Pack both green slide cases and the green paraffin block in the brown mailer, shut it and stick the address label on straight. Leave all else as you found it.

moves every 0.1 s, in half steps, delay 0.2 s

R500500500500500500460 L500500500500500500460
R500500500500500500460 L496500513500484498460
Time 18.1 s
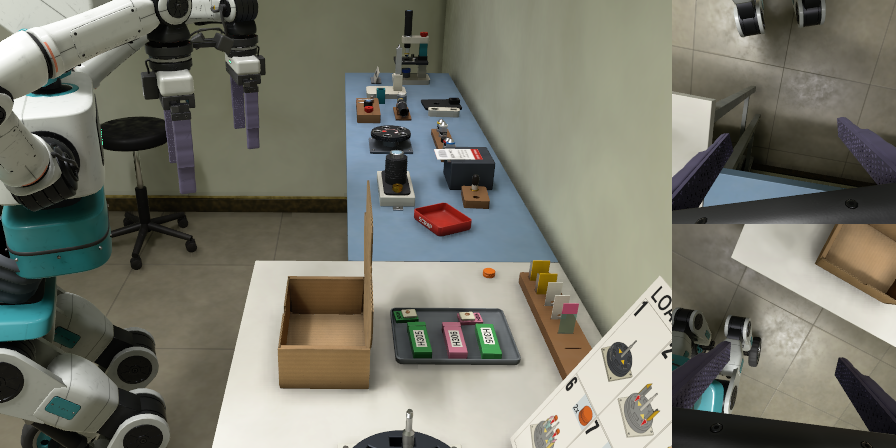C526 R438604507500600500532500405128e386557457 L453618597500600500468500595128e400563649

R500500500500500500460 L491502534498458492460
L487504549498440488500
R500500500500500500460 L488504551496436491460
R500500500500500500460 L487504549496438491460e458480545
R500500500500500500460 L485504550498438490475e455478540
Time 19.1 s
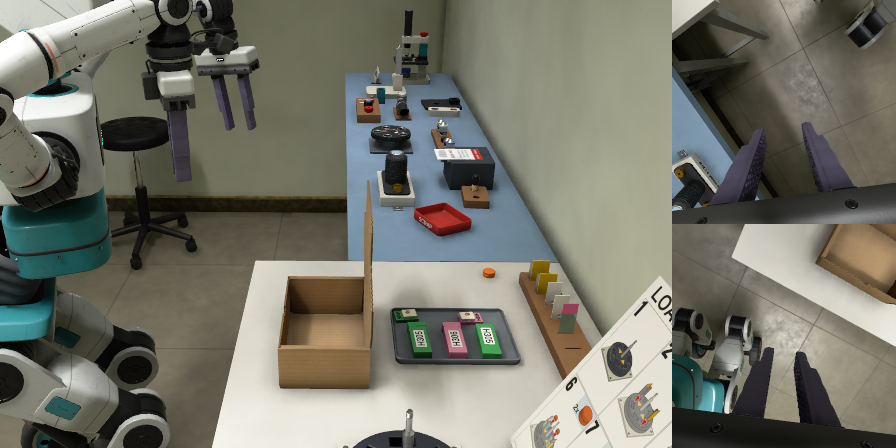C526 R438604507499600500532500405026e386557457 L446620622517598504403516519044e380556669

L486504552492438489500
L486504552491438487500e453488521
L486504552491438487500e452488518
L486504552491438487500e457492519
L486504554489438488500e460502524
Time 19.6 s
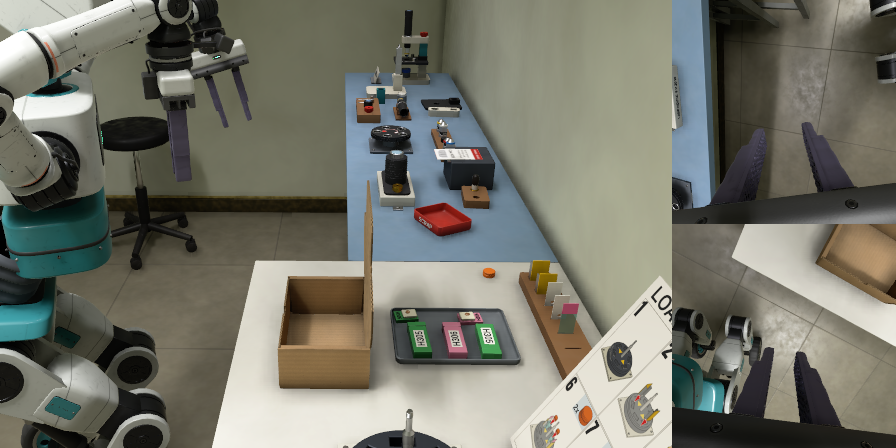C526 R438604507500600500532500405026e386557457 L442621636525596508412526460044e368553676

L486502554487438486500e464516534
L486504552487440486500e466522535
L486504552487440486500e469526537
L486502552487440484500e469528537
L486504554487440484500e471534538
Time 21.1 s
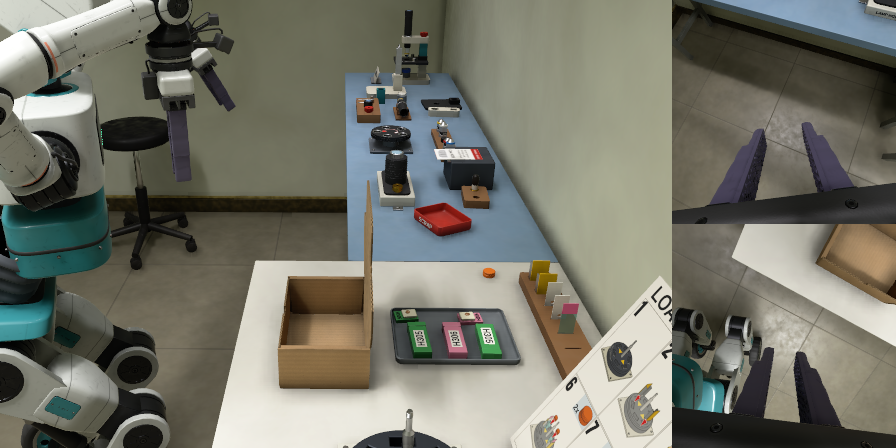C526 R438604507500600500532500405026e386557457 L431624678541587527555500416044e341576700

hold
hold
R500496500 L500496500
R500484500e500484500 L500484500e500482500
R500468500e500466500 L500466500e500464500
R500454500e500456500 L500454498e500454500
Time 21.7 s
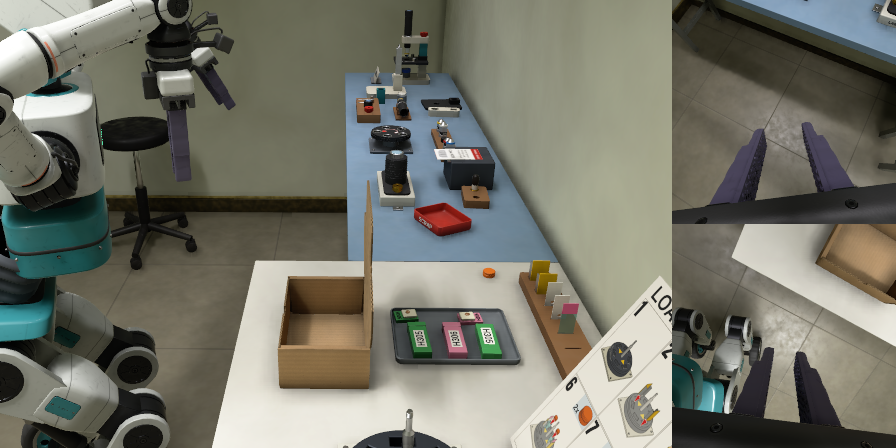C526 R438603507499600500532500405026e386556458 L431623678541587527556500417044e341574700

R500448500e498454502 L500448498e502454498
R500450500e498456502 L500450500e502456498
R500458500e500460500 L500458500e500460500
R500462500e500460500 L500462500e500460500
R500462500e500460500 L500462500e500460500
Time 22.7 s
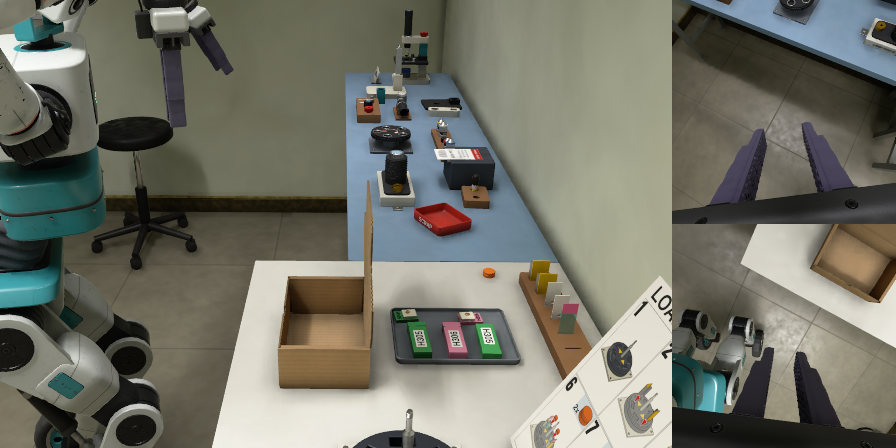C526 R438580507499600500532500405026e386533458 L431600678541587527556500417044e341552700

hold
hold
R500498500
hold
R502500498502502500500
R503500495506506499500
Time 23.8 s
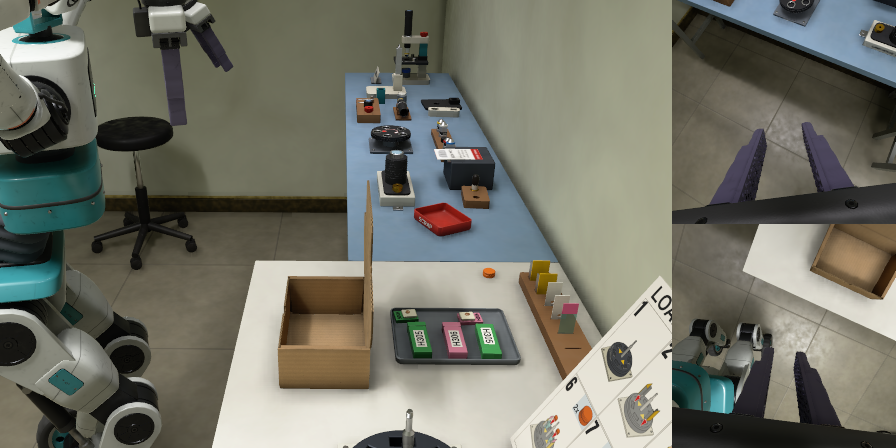C526 R440581504500599512519512403026e385540452 L431600678541587527556500417044e341551700

R521516484530530508500
R524522489533530512500e511574465
R530528496534530516500e522582469
R534534506534528520500e534584477
R534536518533524522500e542582486
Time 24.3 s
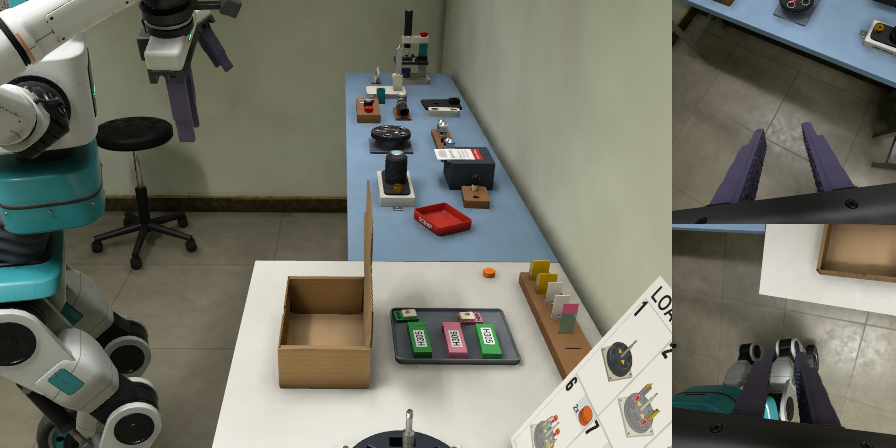C526 R445585501499592539492539408026e387559442 L431600678541587527556500417044e341551700

R537534531529518525500e556580495
R538534546524514528500e568572505
R538532560520510531500e574562516
R536528570514508530500e578554525
R532522577508504529500e582538535 Le500496498
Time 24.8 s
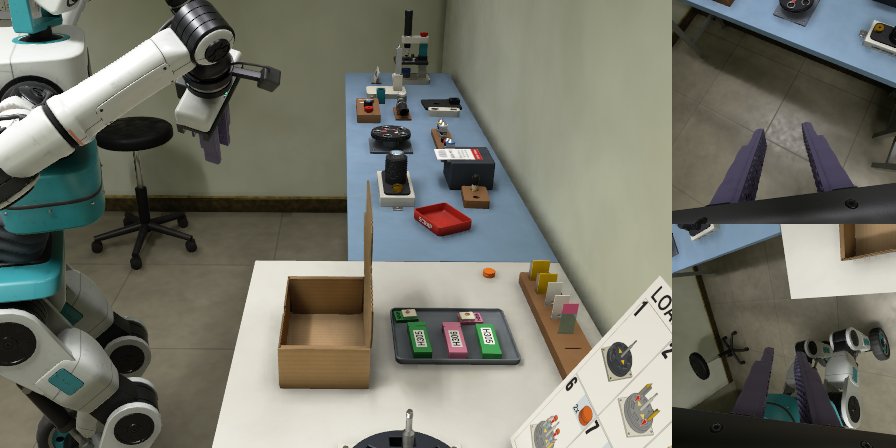C526 R455594509488576564464557426026e404580442 L431600678541587527556500417044e341551700

R526516582501500526500e581520539
R524510591495500525500e585508550
R520508590490500520500e576494552 Le500496498
R514506579487500517500e563484551 Le498500498
R508502570484500513500e555476550 Le500500498
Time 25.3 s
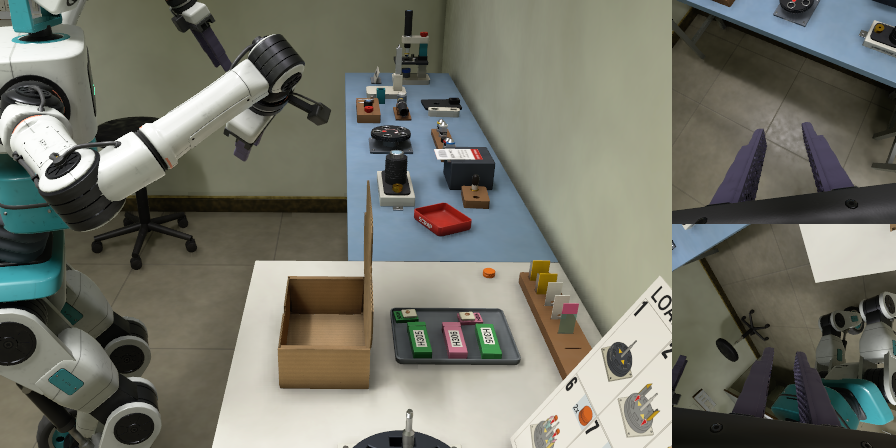C526 R464600533469569565448545427026e426585455 L431600678541587527556500417044e341550700

R506502562482500510500e546470548 Le503506504
R504500552481502506500e540468545
R505498544482502503500e528470537
R503500534486504503500e523472532
R503500526488504500500e513476522
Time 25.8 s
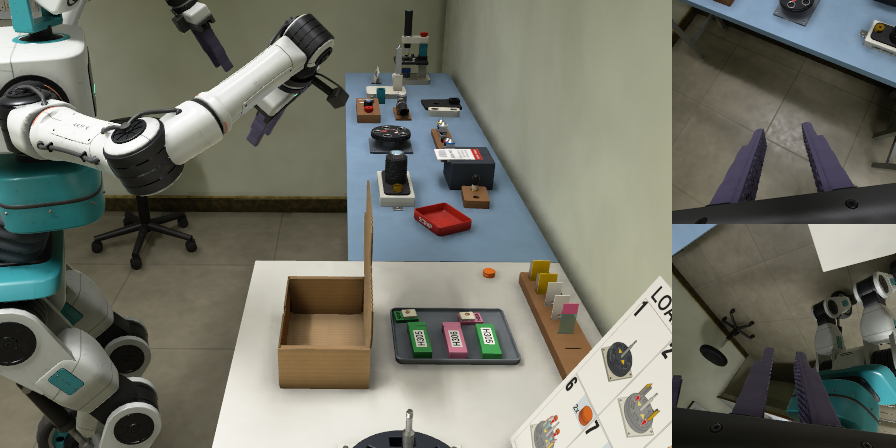C526 R465600550463577552444527421026e439577468 L431600678540587527556500417044e341551700

R503500518492502500500e512482520
R502498510496502499500e506488511
hold
R500500500500500500500
hold
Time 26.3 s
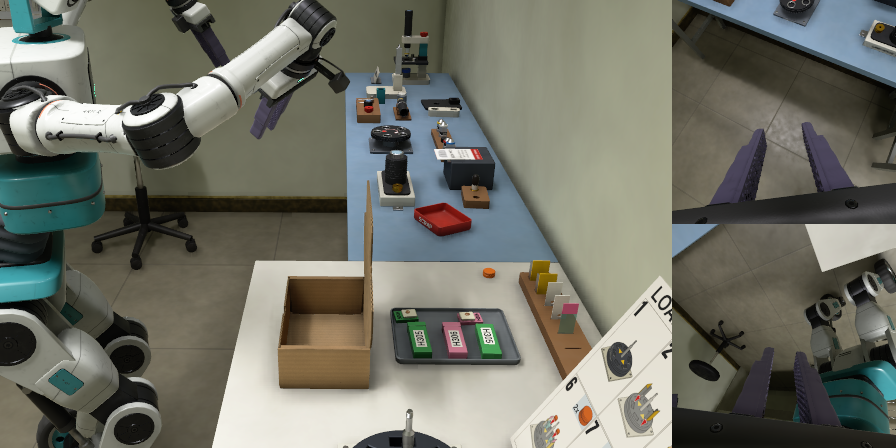C526 R466600554464580548442521421026e441573472 L431600678541587527556500417044e341551700

hold
hold
B500500496
B500500488
B500500478
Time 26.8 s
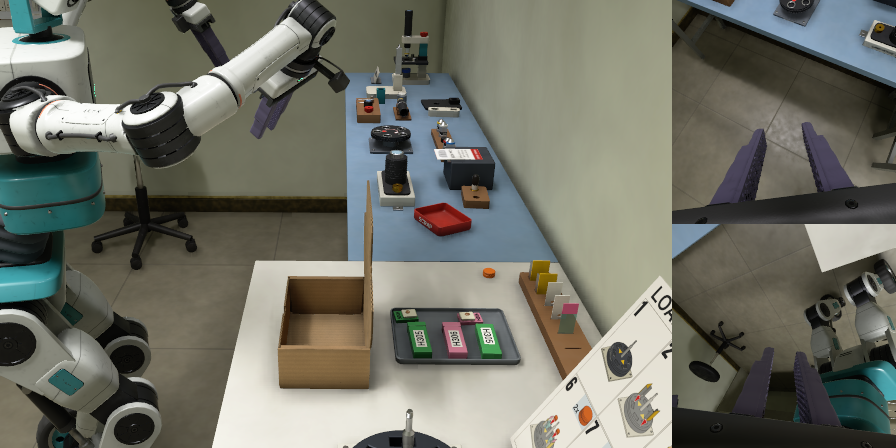C526 R466600553464580548442521421026e441573472 L431600678541587527556500417044e342551700

R500500498 L502500498 B500500468
B500500459
R500500498 B500500451
L502500500 B500500443
B500500436
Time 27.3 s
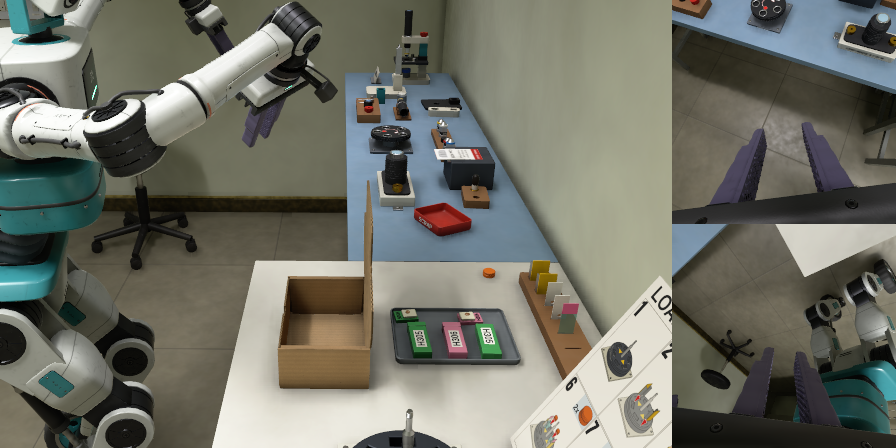C526 R463600538470580552432521429026e427573460 L445600665544587522544500410044e359551699

B500500431
R500500498 L500500498 B500500427
B500500423
B500500421
B500500421
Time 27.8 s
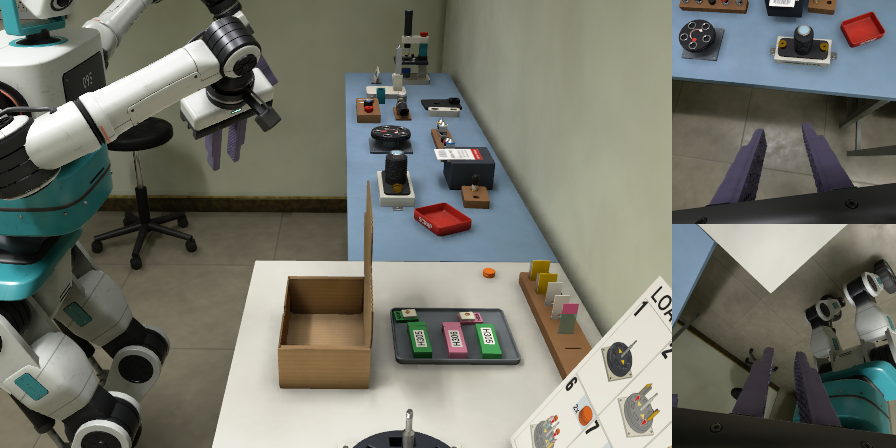C526 R450600507485580558416521450026e395573442 L468600635548587509519500402044e394551691

B500500422
B500500423
B500500426
B500500431
B500500437
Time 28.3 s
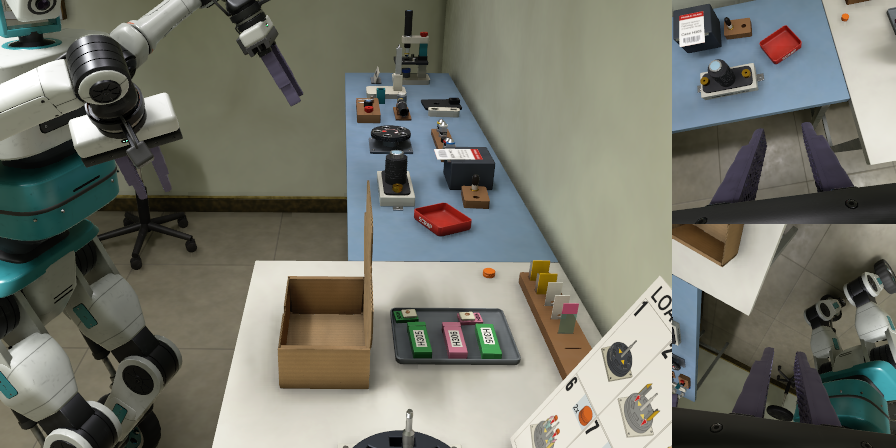C526 R428600480503580560405521477026e355573434 L482600597549587495489500401044e428551672

R500500502 B500500443
B500500450
B500500458
L500500502 B500500468
B500500478
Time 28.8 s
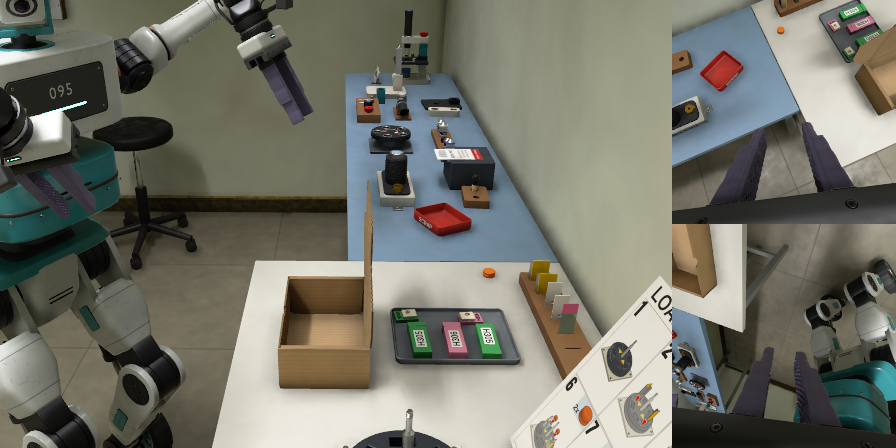C526 R407600465516580558402521497026e327573435 L485600568546587485469500405044e448551652

R502500502 L500500502 B500500487
L500500502 B502500495
B511500500
B524500501
B538500501
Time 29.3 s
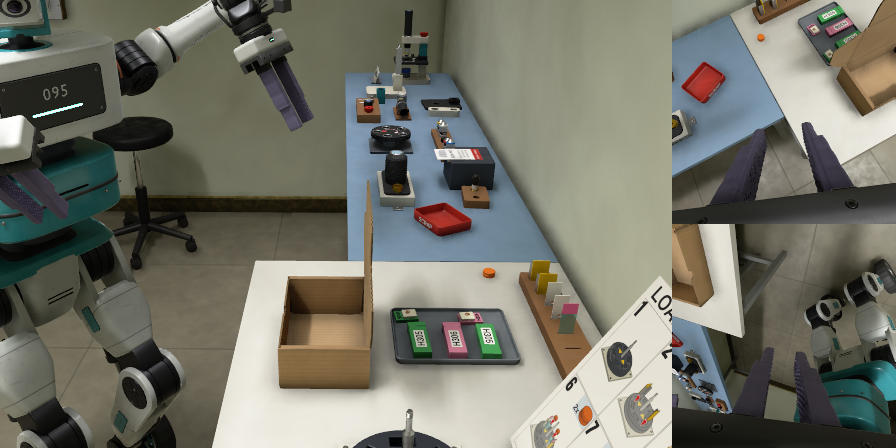C526 R404599462518580557402521502026e323573435 L486599561546587482464500407044e453551647

L504502497 B549500501
B556500500
B560500500
B559500500
B555500501
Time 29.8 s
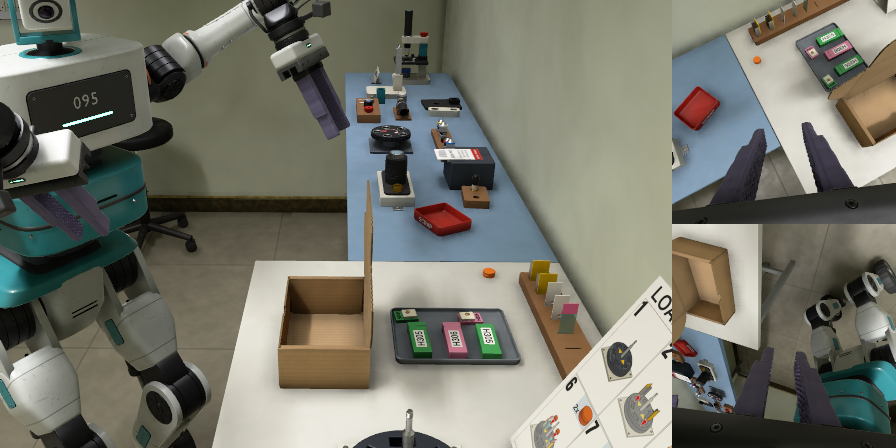C526 R429600443518580557402521501026e345573419 L510600543546587482464500407044e474551632

B548500501
B537500500
B524500500
hold
hold
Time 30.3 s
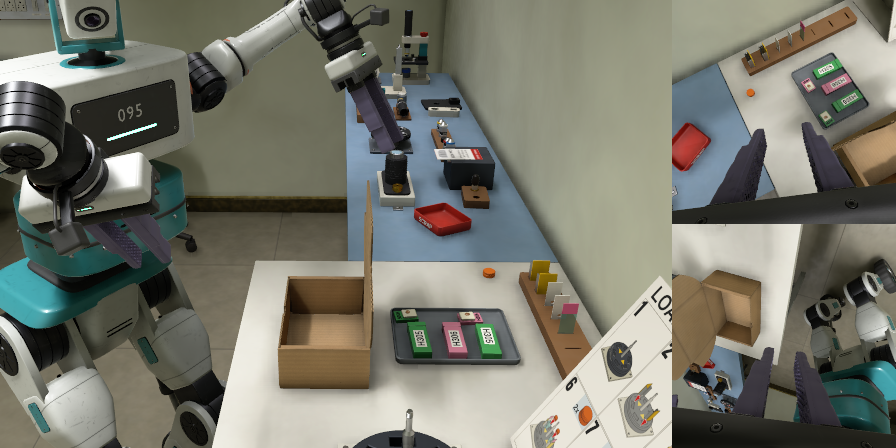C526 R446600431518580557402521501026e364573405 L528600531546587483465500406044e493551618

hold
hold
hold
hold
hold
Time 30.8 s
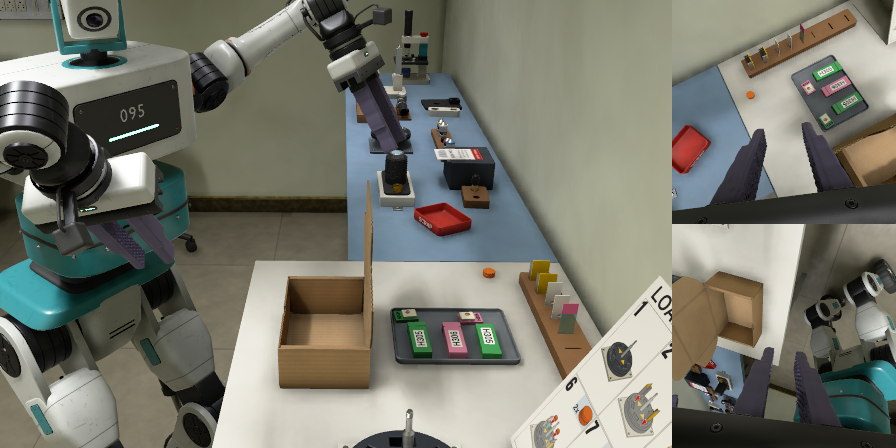C526 R445600432518580557402521501026e364573405 L527600532546587483465500406044e493551618

L516524478502516502497
L534546457502530502500
L541556449502536502500
L537554448502538502500
L537554450502538502500
L537554450502536502500
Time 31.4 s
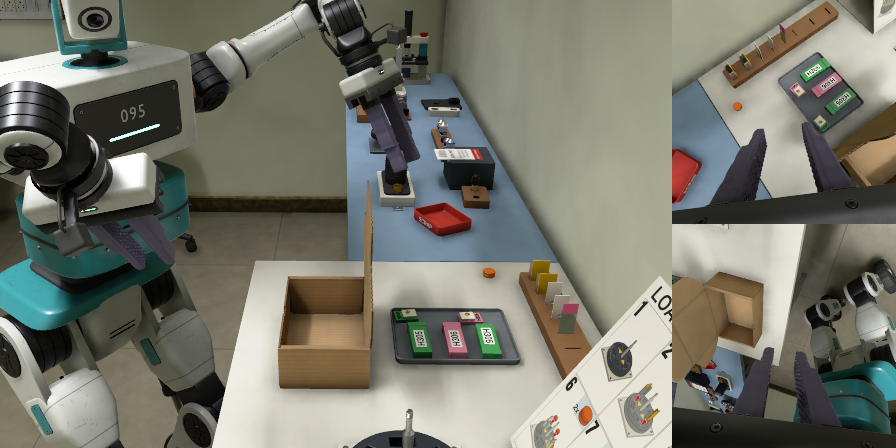C526 R445600431518580557402521501026e364573405 L534609523540588475445501416041e498555613

L537554450502536502500e521510463
L537554450502538502500e521512461
L537554450502538502500e522516457
L537554450500536502500
L537554450500536502500
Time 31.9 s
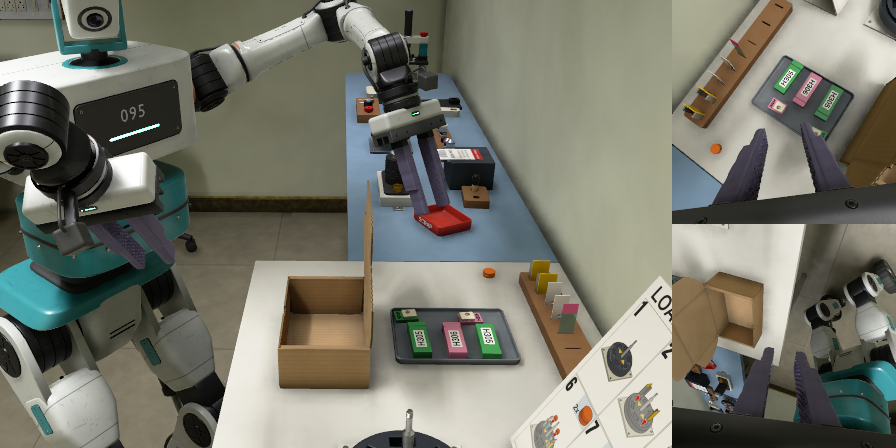C526 R445600431518580557402521501026e364573405 L545626508526590466418502443041e504559602

L537554452502536500500
L537552452502536500500
L537554452502536502500
L538554454502536502500
L536552454502536500500
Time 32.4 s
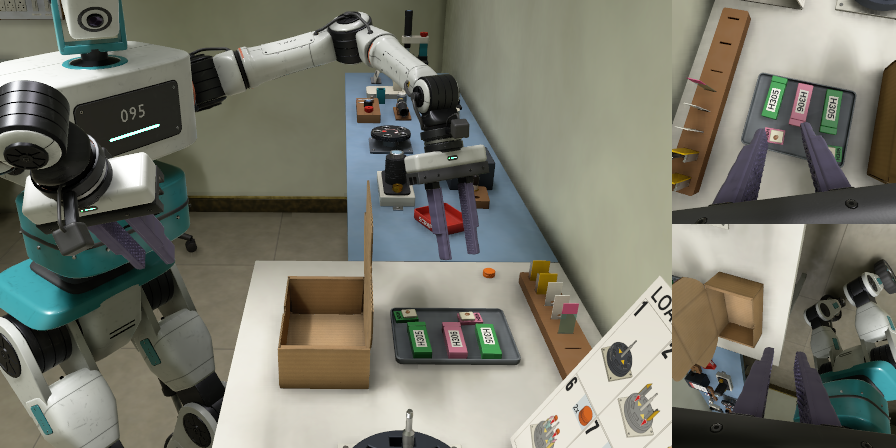C526 R445600431518580557402521501026e364573405 L554639496513592462404501471041e510569585

L533546459502534500500
L531542463502530500500
L525534471502522500500
L513518485
L506502499500502498500
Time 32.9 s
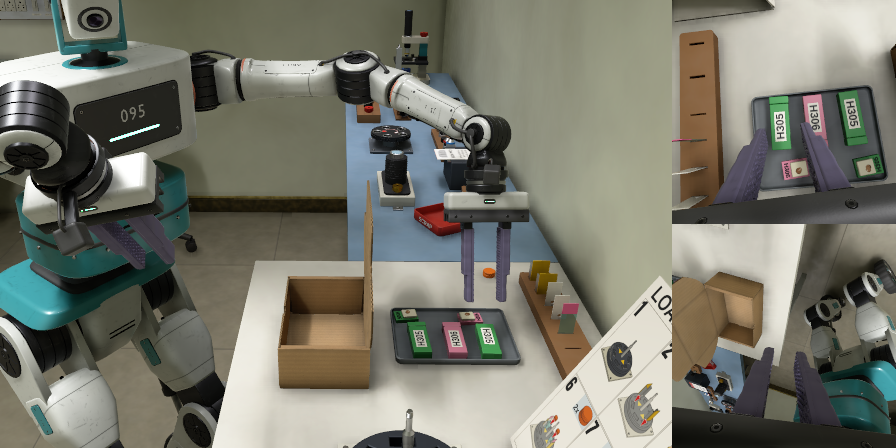C526 R445600431518580557402521501026e364573405 L563653484498593462400499504041e510582560

L503498504
hold
L502510498
L500532492
L500550488
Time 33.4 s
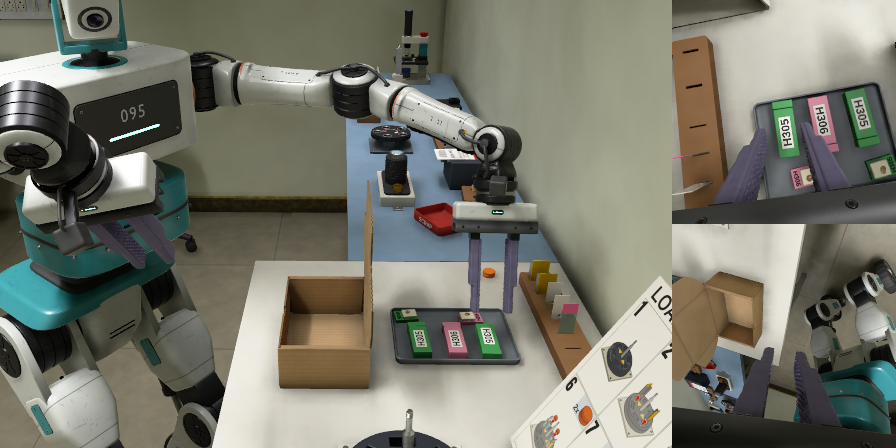C526 R445600431518580557402521501026e364573405 L563654483498593462400500505041e509583559

L502548487
L500536490
L501528494
L501520496
hold
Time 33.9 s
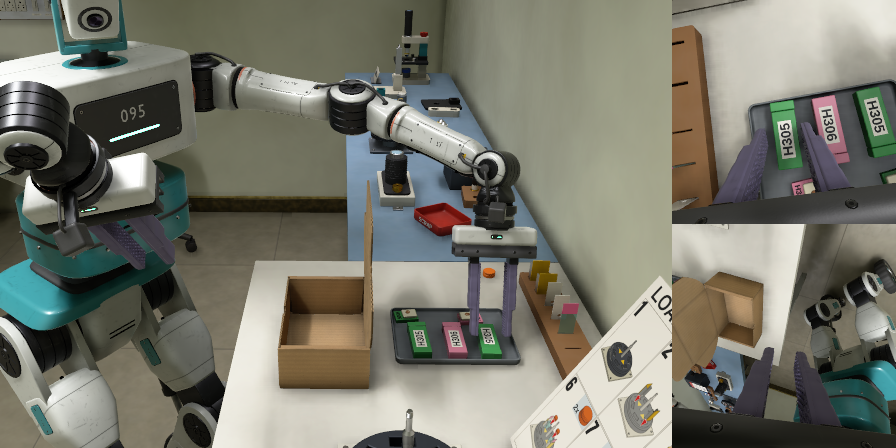C526 R445600431518580557402521501026e364573405 L563665480498593462400500505041e507590553

L500502500
hold
hold
L502500500502502500486
hold
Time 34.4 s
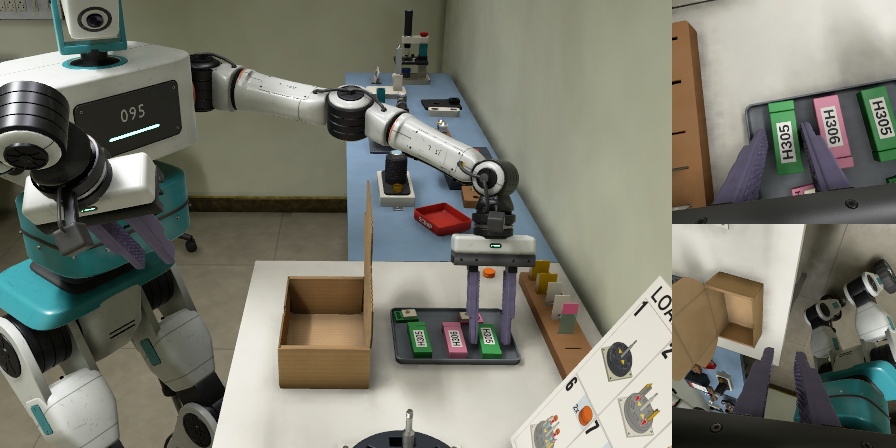C526 R445600431518580557402521501026e364573405 L563667480498593462400500505041e507591552

L498500498500500500500
hold
hold
hold
hold
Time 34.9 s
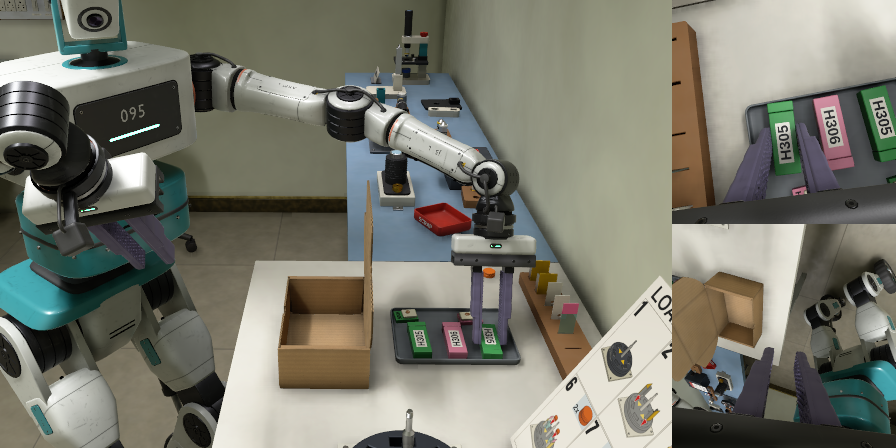C526 R445600431518580557402521501026e364573405 L563667480498593463400500505030e507591551

hold
L498464502
L495430507500498500500
L484426522500494500500
L472442536500490500500
L463448548500486500500e512440602
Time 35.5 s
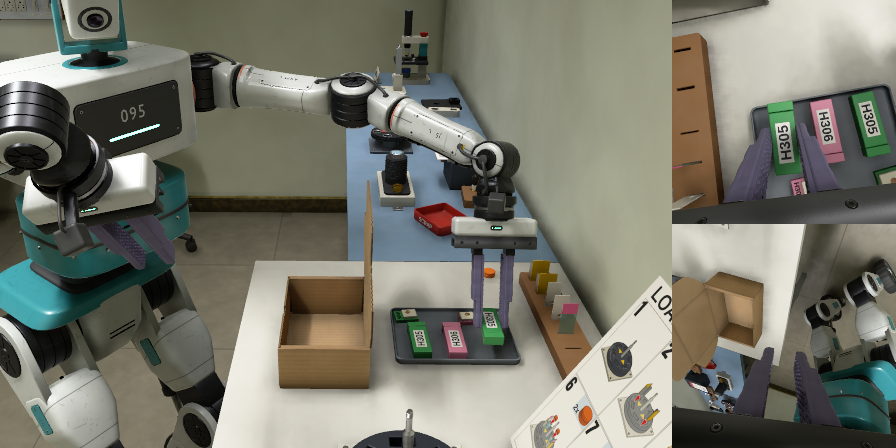C526 R445600431518580557402521501026e364573405 L562655482499593463400501503030e510583560

L450448559500482502500e503442606
L440448567500480502500e493450609
L438450569500480502500e484456605
L441450571500480502500e478464596
L441450571500480502500e473472591
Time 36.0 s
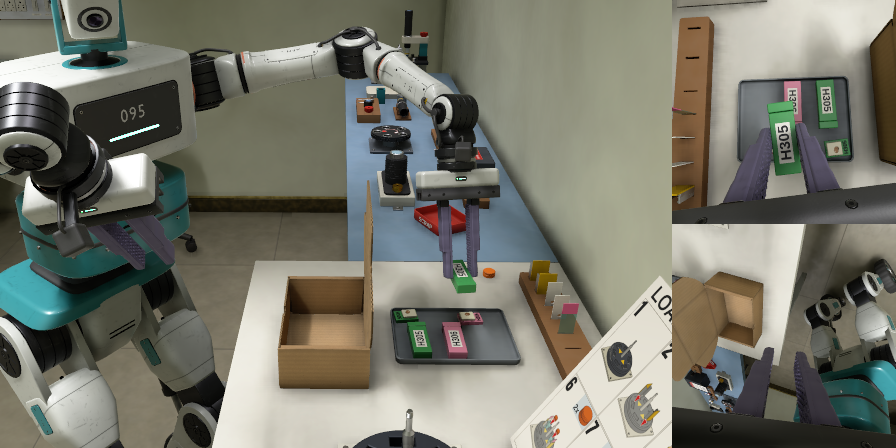C526 R445600431518580557402521501026e364573405 L549641499507593463401501485030e510568590

L441450571500480502500e470482585
L443450570500480502500e467490580
L443452570502480502500
L441452571502480502500
L436452566502478502500
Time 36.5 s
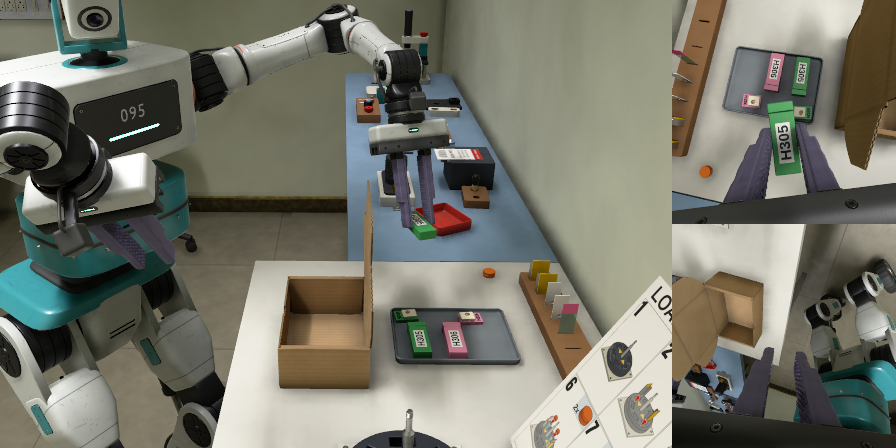C526 R445600431518580557402521501026e364573405 L533627518514592464406501466030e501564614

L426456557502478502500
L417462543502478502500
L407472526502476502500
L405482506502474502500e495472495
L411496483500470502500e507448464
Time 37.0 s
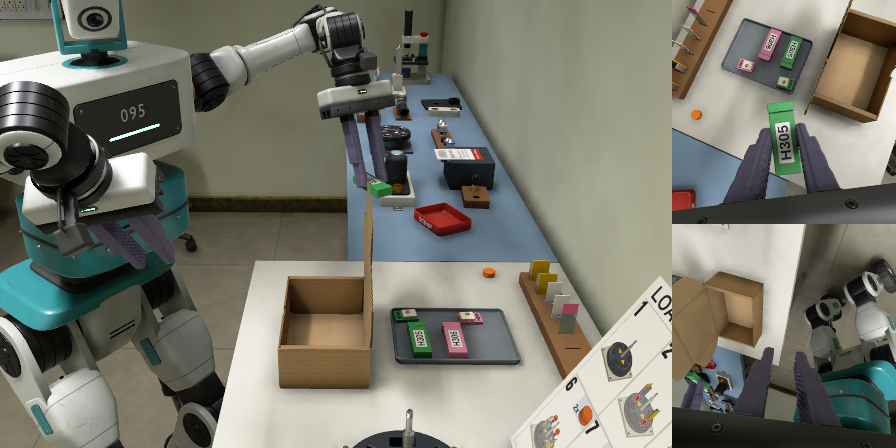C526 R445600432518580557402521501026e364573405 L512616531521592468416501446030e493567627

L429510459502468502500e521426433
L455524436500466502500e527416397
L478536419500464502500
L492542410500464502500
L500544406498464502500
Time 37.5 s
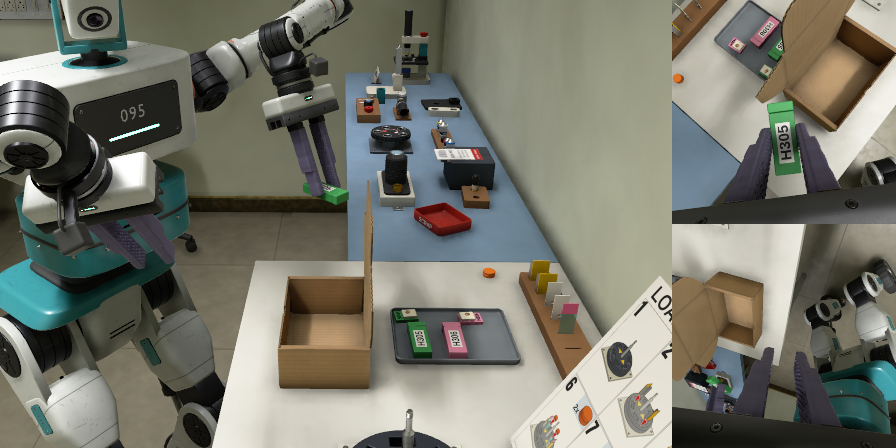C526 R445600431518580557402521501026e364573405 L496620519530593477437501423030e498549606

L502544406498464500500
L502544406498464500500
L500544406498464500500e490502365
L502544406498466500500e481512371
L502544406498466498500
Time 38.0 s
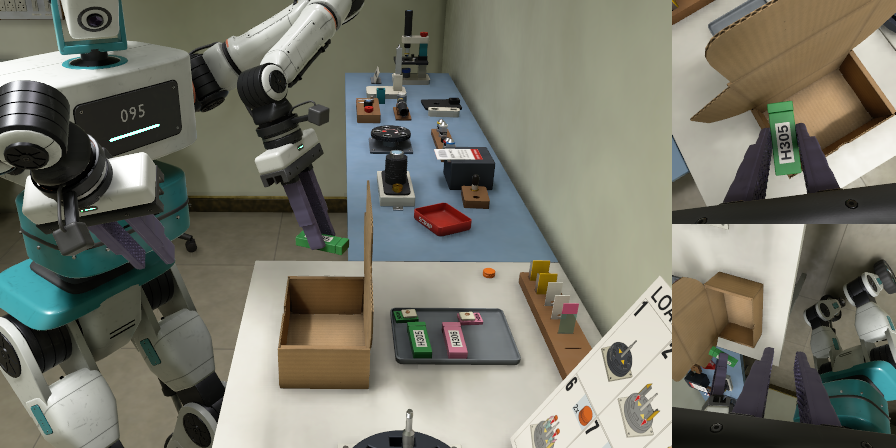C526 R445600431518580557402521501026e364573405 L495633491536593490470501405030e499543566

L500546406498464498500
L500546406498464500500
L499536425498472500500
L500518461498486500500
L502504489
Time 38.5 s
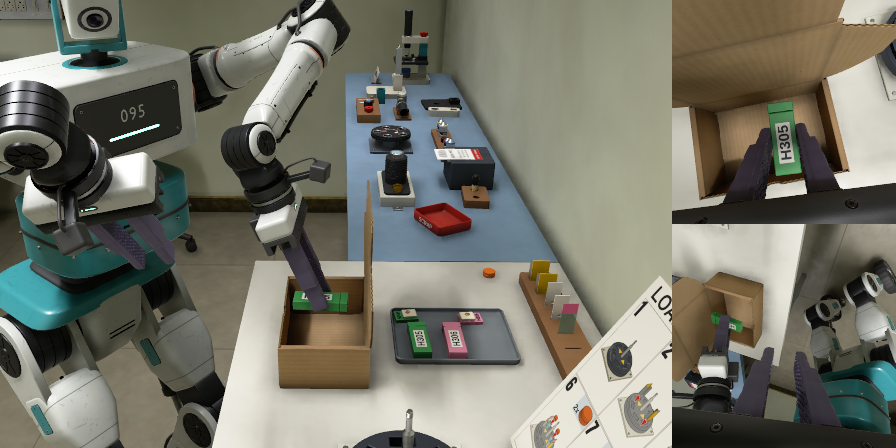C526 R445600431518580557402521501026e364573405 L495644470537593500497501400030e491553536

hold
hold
L508536498
L512574498
L512588500
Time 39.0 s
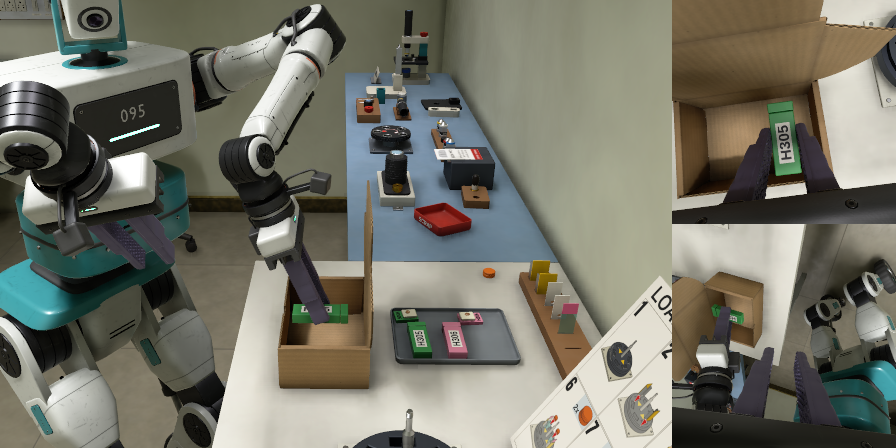C526 R445600432518580557402521501026e364573405 L496647469538593500499500400030e491555535

L512578500
L510558500
L506540499
L502520500
hold
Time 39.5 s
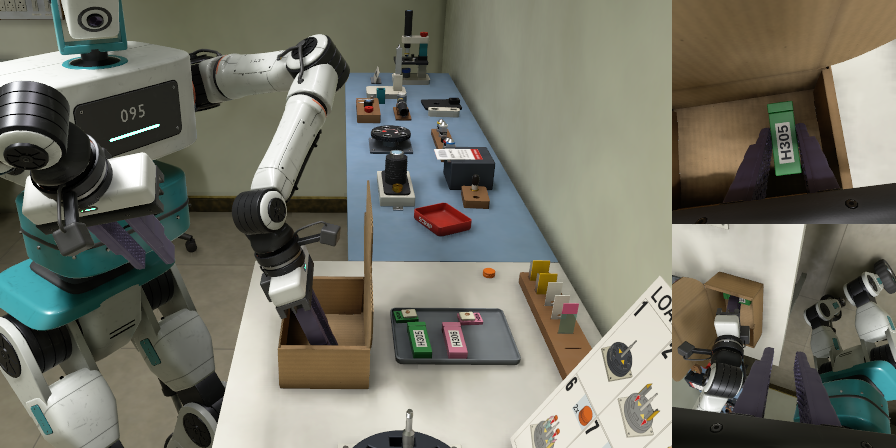C526 R445600431518580557402521501026e364573405 L499666468537593500499500400030e493566531

hold
hold
L502500500500500500515
hold
L500500500
hold
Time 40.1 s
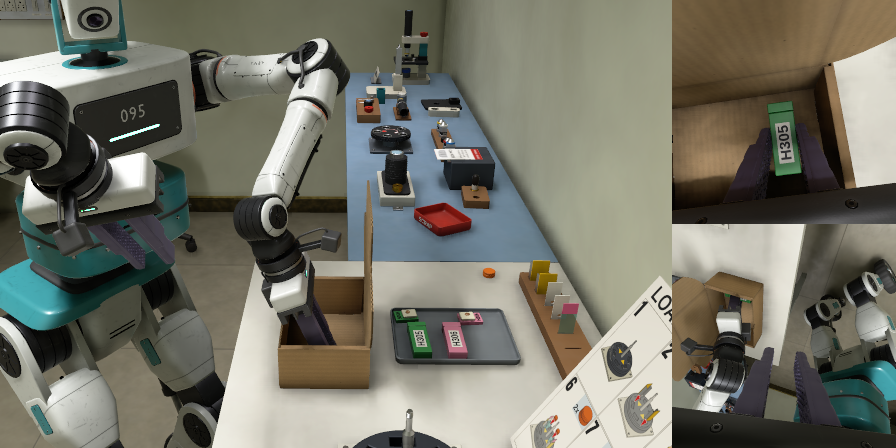C526 R445600431518580557402521501026e364573405 L499667468538593500499500400033e493567531

hold
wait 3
L492456500
L486412503e493442518
L487396515500504500500
L492410534500510500500
